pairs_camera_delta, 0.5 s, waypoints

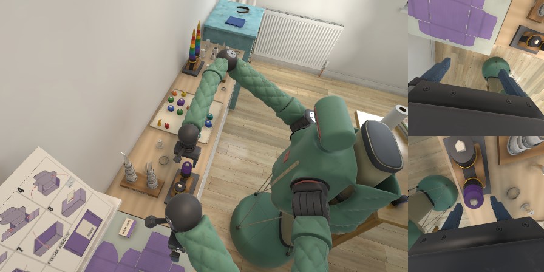R -81 125 1103, -9 63 77, -96 -27 11, 63. L -68 312 715, -10 63 77, 23 -74 63, 110. Base. Camera 1102, 10 -63 -77

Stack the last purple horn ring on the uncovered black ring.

R: position x=-13 y=-96 z=+73 rotation rx=-2.7 ry=+16.7 rz=+20.6 grip=+6 | L: position x=+0 y=-2 z=+1 | base forward=+0 left=+0 turn_left=+0.0
